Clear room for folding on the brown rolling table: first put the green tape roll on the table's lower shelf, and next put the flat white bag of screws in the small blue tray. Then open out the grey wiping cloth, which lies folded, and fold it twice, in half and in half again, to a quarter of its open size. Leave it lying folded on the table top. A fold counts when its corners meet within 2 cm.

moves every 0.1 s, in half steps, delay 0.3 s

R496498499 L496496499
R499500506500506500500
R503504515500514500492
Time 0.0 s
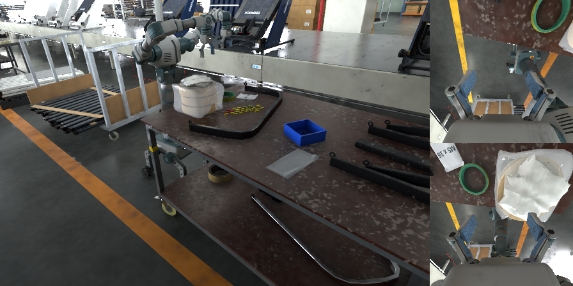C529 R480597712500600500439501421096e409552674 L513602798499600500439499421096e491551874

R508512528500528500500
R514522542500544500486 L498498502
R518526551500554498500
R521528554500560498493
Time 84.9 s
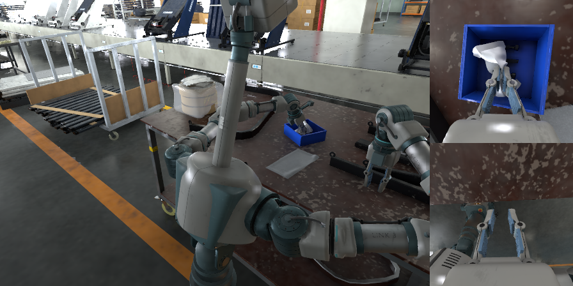C529 R611636415500600500568500426028e617617344 L604668572544583535537519409004e503625528

hold
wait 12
R487500516e501488515 L496496497500500500510
R474504535e503478525 L496496497500500500526
R457508560e504466548 L496498499
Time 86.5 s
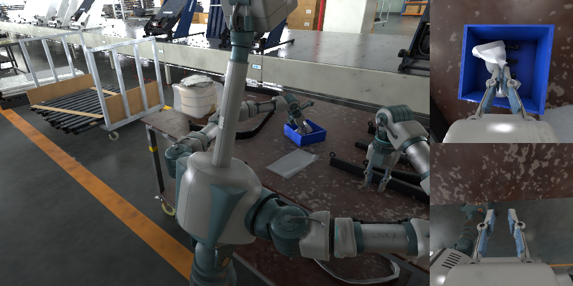C529 R611636415500600500568500426028e617617344 L604668572544583535537519409004e503625528

R440512581500502500497e507464575 L496496501500500500534
R430516598e506468597 L494488501
R429518604500502500496 L496468499
R427518603 L496446497
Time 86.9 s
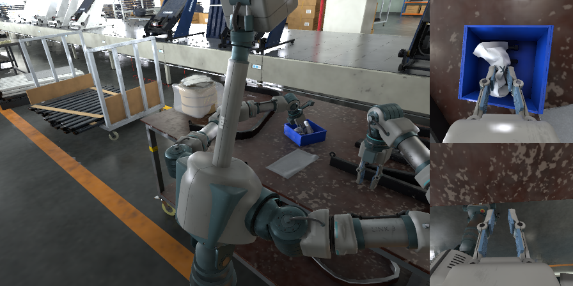C529 R605638425500600500567500426028e618610354 L604667572544583535537519409033e503625528

R427516603502502500500 L495428495498498500496
R427516605e480486616 L489432485493494505500
R427518605504502501497e470484612 L483448472485488511486
R427518603502502498500e464494613 L475476452475480521500
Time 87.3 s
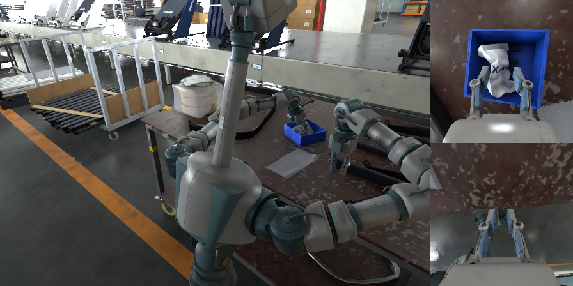C529 R591642447500600499566499425023e617606378 L604659572543583535537519409048e504621526

R429518604502502498500e458504614 L466498436465474529488
R429522604e450510612 L463516425460470533500
R430526602e443512605 L460520420460470533492
R430534598e441522598 L458532418465474529500
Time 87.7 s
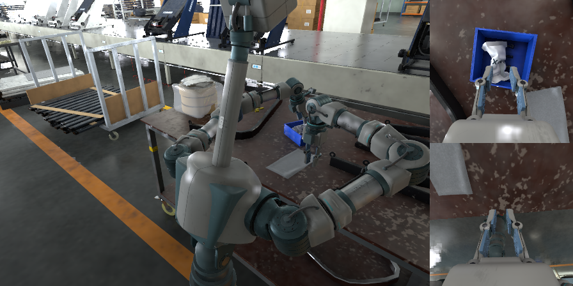C529 R578646467500600499565499424020e612603397 L601651567533590529544512411034e508616522

R433542596 L459538422473480523500
R436548593 L466540438485488513500
R442546584 L475534456492494507500e474516525
R456534562 L485520472
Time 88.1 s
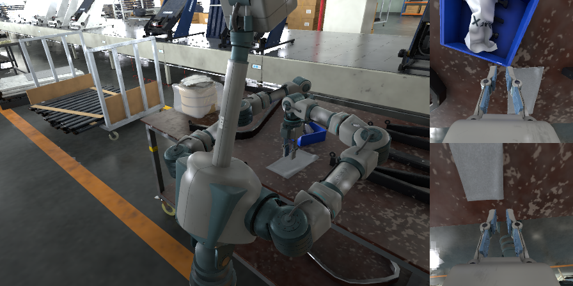C529 R563652490500600499565499424020e600605420 L593656551507600507560501420019e516616515

R471520539504502501500
R488508516 L497498493
R498500502
hold
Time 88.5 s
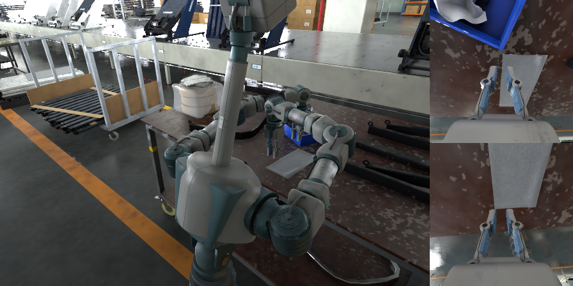C529 R551662508500600498565498424020e586611436 L588663542500600500565500424019e510619521

hold
hold
hold
R501498496
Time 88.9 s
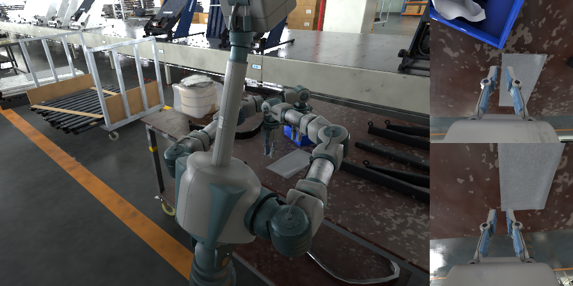C529 R550663510500600500564500423020e584612438 L588663541500600500565500424019e510619521

R503498495
hold
hold
hold
R506514489 L504514489
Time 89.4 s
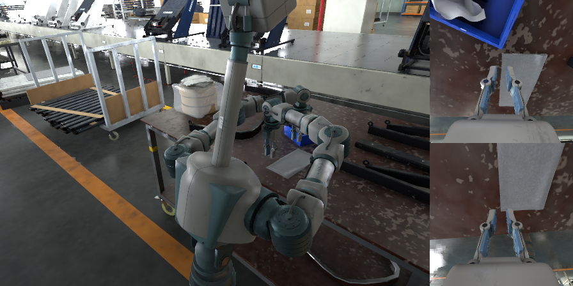C529 R550663510500600500564500423020e585612438 L588663541500600500565500424019e510619521

R512532480500498500500e518512492 L512532482
R512544480e518518493 L517544479
R510544484 L512544482
R504538489 L504538489
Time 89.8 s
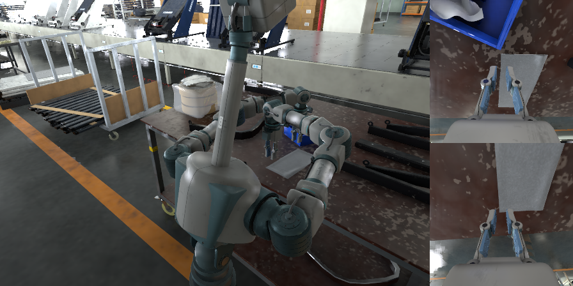C529 R551666509500600500564500423020e586613437 L589666540500600500565500424019e510619521

R501528494 L499528494500498500500
R500512498 L498514498
R499502496500500500497
hold
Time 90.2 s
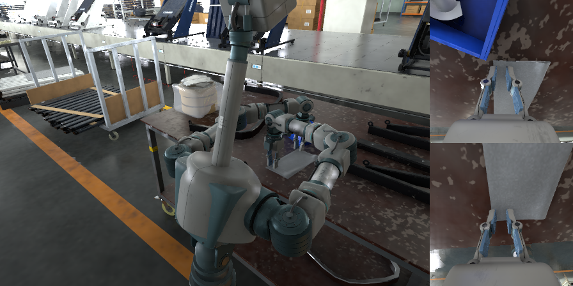C529 R553675506500600500565500424020e589616435 L591675538500600500565500424019e512624521

hold
R500502498
hold
hold
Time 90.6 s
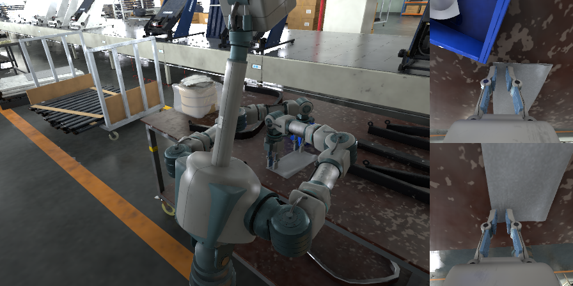C529 R553676506500600500565500424017e590617435 L591676538500600499565500424019e512626521

hold
L499500496
L499502496
L498502498
L498504498
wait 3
R500504498
hold
hold
R487504483500498500500 L487504485
R474504470 L473504474
R469502465500498500500 L464504468500498500500
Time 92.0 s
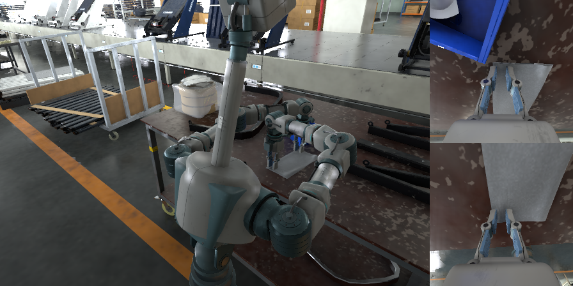C529 R553676506500600500565500424017e590617435 L591677538500600500565500424019e512626521

R466502466498498500500 L464504468
R466502466498496500500 L466504468500498502500
R467502464 L466504468500498502500
R469502465 L466504468
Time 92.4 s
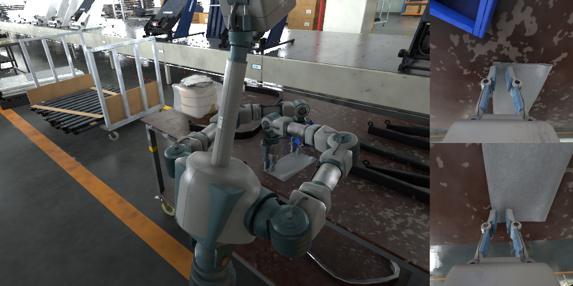C529 R548676501500600501566501425017e591616434 L585677533501600500566500425019e506626526

R470502467498498500495 L467504471498498502494
R483502476 L482504480e487498505
R497502485500498502493 L494504489500498502491e502498498
R504502491500500502500 L504504493
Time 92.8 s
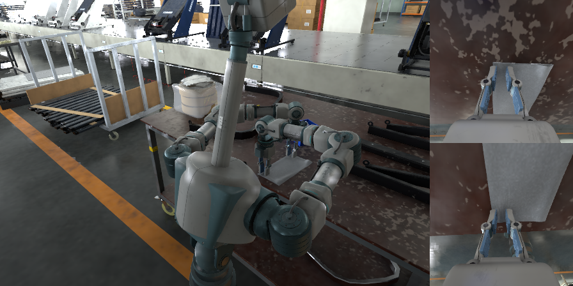C529 R541676494500600500567500426017e591615433 L578677527501600501566500425019e498626530

R504502493498500500495 L506504491500500500495
R504502493 L504504491
R504502493 L503504495
R504502493500500500500
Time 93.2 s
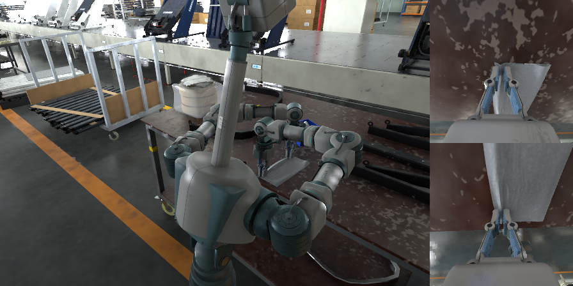C529 R540676492500600500568500426004e592615432 L577677525500600501567500426006e497625531

L501504496
hold
R501500496 L501502496
R504486493 L504490493
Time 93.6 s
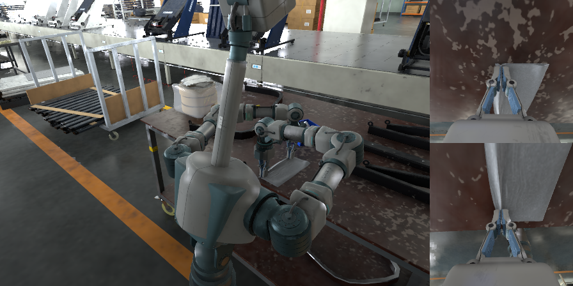C529 R541676491501600500568500426002e593615432 L578677524500600501567500426002e497625531

R506472489 L508474489
R509464488 L511464488
R509464488 L507464487
R504476491 L504476491500500500500
hold
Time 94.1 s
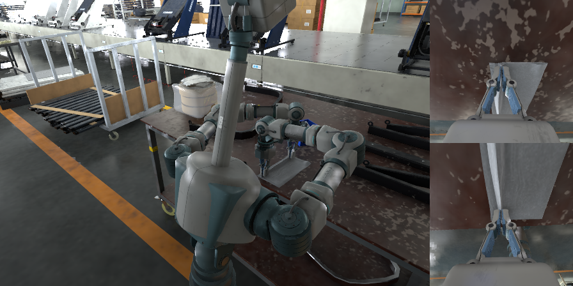C529 R541674491500600500568500426002e594613431 L579675523500600500567500426002e498624530

hold
hold
hold
hold
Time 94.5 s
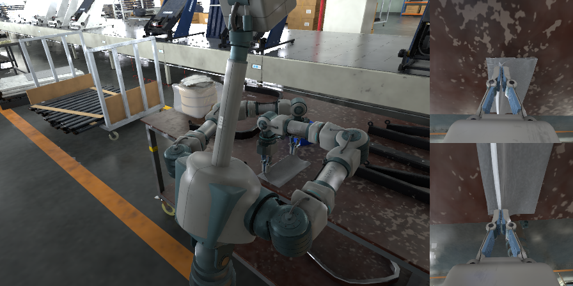C529 R542669489501600500568500426002e594611429 L580670521500600500567500426002e500622529

L501498496
L503498496
hold
hold
hold
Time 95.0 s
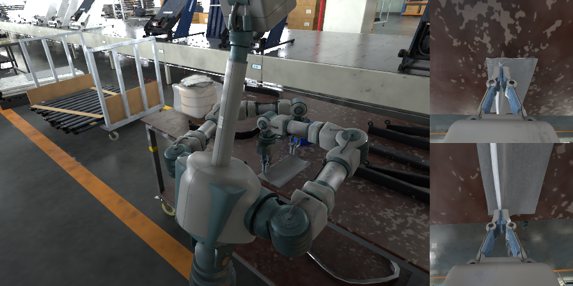C529 R542669489501600500568499426002e594611429 L580670521500600500567500426002e500622529

R511482486 L511482486
R524466472 L524466472
R540446455 L538446455
R548438445e537472442 L549436443
R556448438e540478435 L556446436e563472444
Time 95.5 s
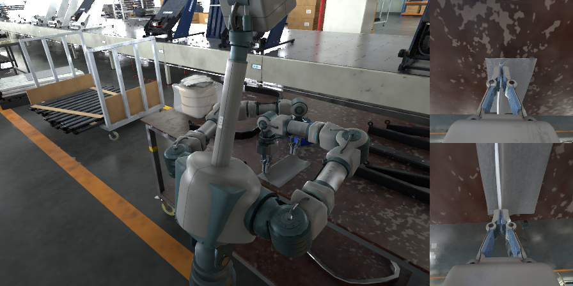C529 R544667488501600500568499426002e597609426 L582668520500600500567500426002e503621527

R558472437e545494434 L557472434e563482442
R554506440e544514438 L554506440e558502447
R548536445e542530445 L548538447
R545546452e539532449 L543548452
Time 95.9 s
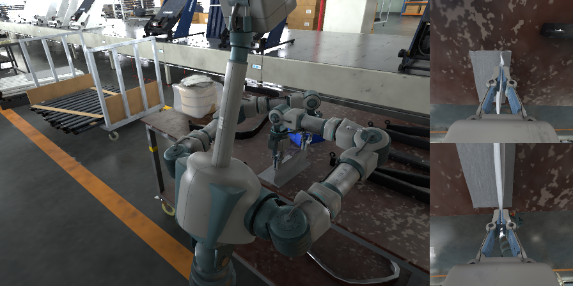C529 R555656476501600501568500426002e606604411 L593657508500600500567500426002e515614516

R542546456 L538548455
R535536458 L533534458
R530526463500500500513 L530526463500500498513
R525516470 L524516472
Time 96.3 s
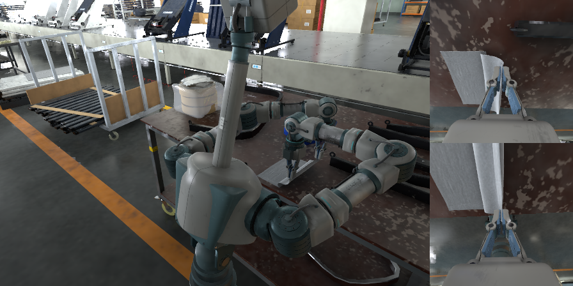C529 R564663466500600500568500426002e612609402 L602664497499600500567501426002e522618509

R517508479498500500533 L517510479500500500533
R511500486 L510500484
R508490489500500500510 L504490489498500498509
R506472489 L504470491
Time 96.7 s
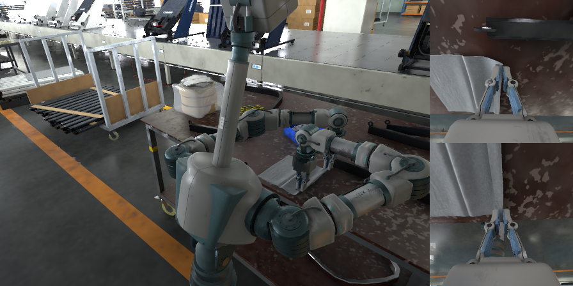C529 R572669458500600501568500426013e617614392 L609671489500600501567501426012e529622501

R506456491 L504456491500500500500
R504454493e498480489 L504454491
R503462495e495482493 L502462492
R500478498
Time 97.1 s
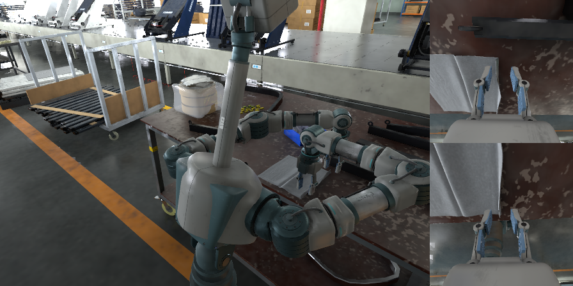C529 R575666454500600500568500426038e618613387 L612668486500600500567500426038e532620495

L496494499
hold
hold
hold
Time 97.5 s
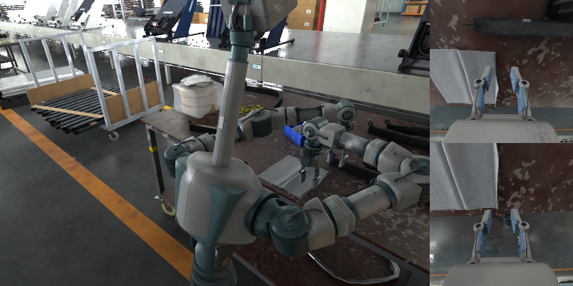C529 R576660453500600500568500426038e617610386 L613662485500600500567500426038e533618492

hold
R496498501 L494498501
R495498503 L491496502
L491496502
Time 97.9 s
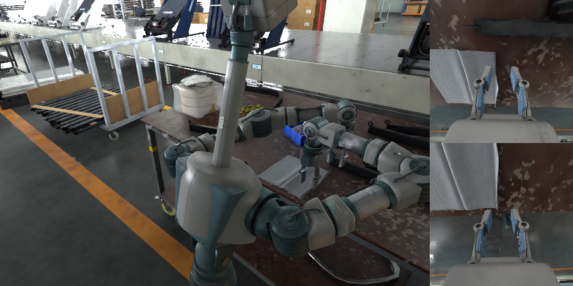C529 R576660453500600500568500426038e617610386 L613662485500600500567500426038e533618492

hold
hold
R496514501 L491516502
R495536503 L487536503
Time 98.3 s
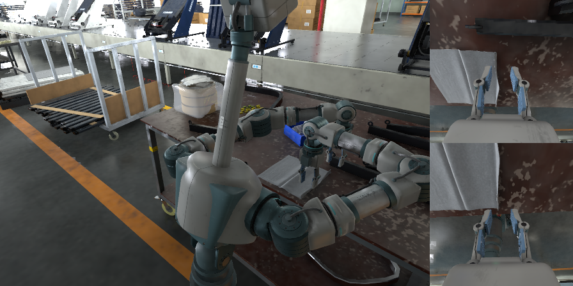C529 R575660454500600500568500426038e617610387 L612662486500600500567500426038e533618493

R495554505 L487554505
R495560503 L489560504e497530516
R498548498 L494548501
R501530494 L499530496
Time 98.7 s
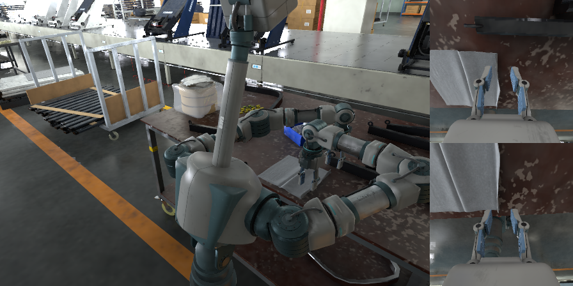C529 R575664454500600500568500426038e618612387 L611666486500600500567500426038e532620496

R502516492 L499516494
R501508494 L499508494
L499504496500500500497
R500500500498500500497 L498504498500500500497
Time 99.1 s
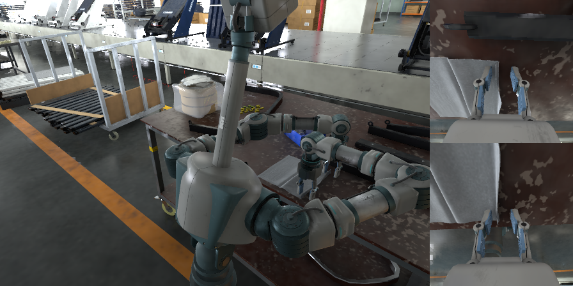C529 R575675454500600500568500426038e619618388 L611676486500600500567500426038e531625499

hold
hold
hold
hold
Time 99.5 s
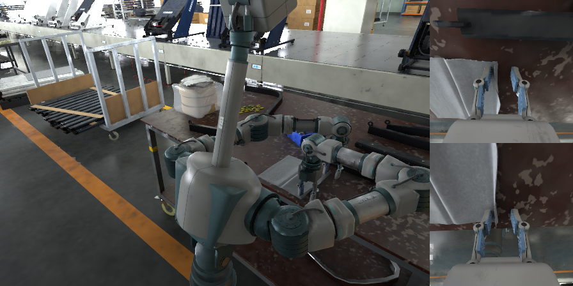C529 R576676454500600500568500426038e619619387 L611677486499600501567501426039e532625498

hold
hold
R496502501500500498494 L496504501498502500493
R495502505500500498486e496496511 L493504505498502500486
R492502507 L492504507
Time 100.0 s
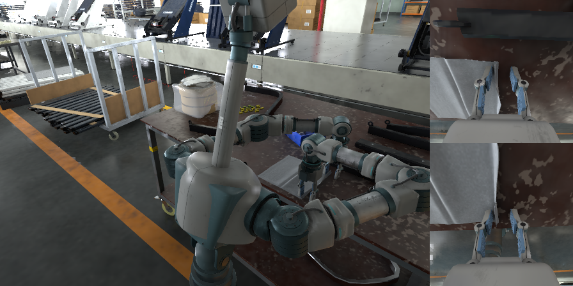C529 R576676454500600500568500426036e619619387 L611677486499600501567501426036e532625497

R495504505498500500489 L492504507498500500492
R493504505 L492504507
R493504505498500500493 L493504505498500500493
R492504507 L491504506
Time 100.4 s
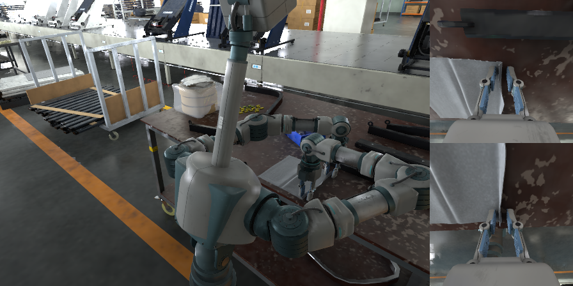C529 R575676454500600501568500426021e619618388 L610677486499600501567501426022e531625498

R492504507 L491504506498500500495
R492504507500500498495 L490504508
R492504507 L492504509
hold
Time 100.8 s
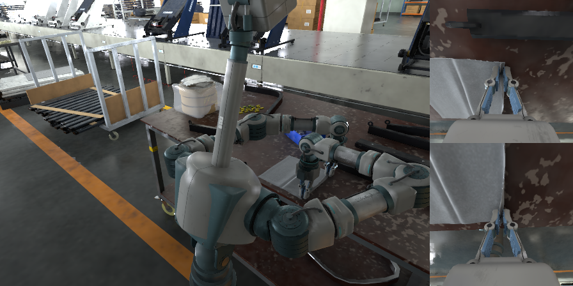C529 R574676456500600500568500426006e618618390 L609677487500600501567501426007e530625500

R498504502498500500500
L495506503500500500490
R498502502 L495504503
R493490505 L492490507
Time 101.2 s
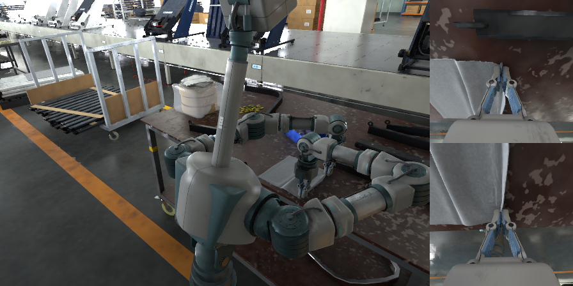C529 R573676457500600501568500426002e618618391 L609677488500600500567500426002e529625502

R490474510 L488476510
R487462512 L485464511
R486462509 L486462509
R491478504 L491476504
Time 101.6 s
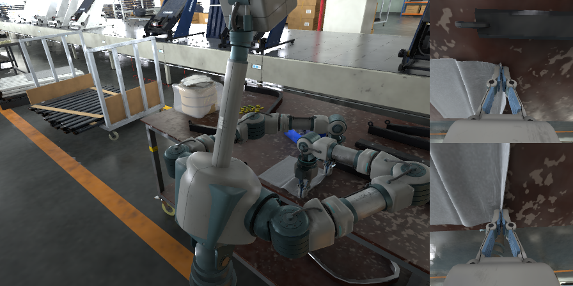C529 R573675457500600500568500426002e617616393 L608676489499600500567500426002e528624503

hold
R498498500
hold
hold
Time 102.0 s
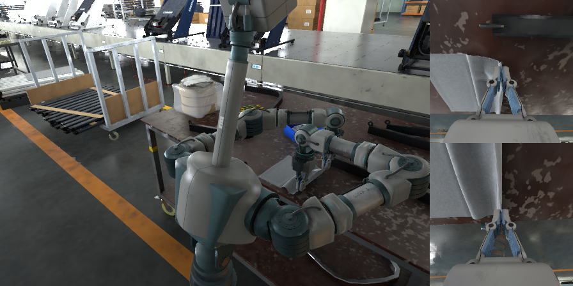C529 R571670459500600500568500426002e616614394 L606670491500600500567500426002e527622504

hold
hold
hold
R487482512 L485482511
